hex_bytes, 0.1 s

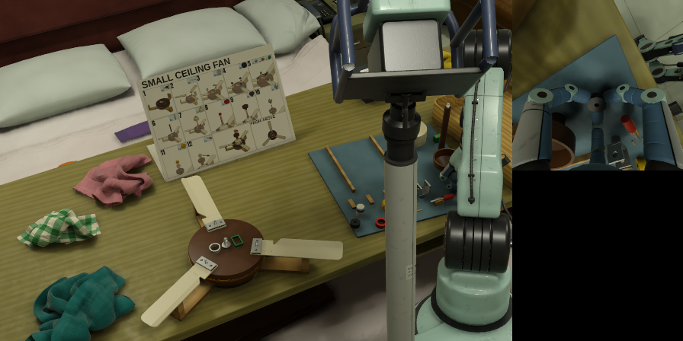R 494 1279 1366, 0 100 -1, -69 -1 -72, 20, tips 0 -19 131, 15 9 131, -15 9 131. Base. Camera 1290, -4 65 76, 100 6 0

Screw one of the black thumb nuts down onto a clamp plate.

7DB8567688018007AAF69800800800800800800800800800800800800
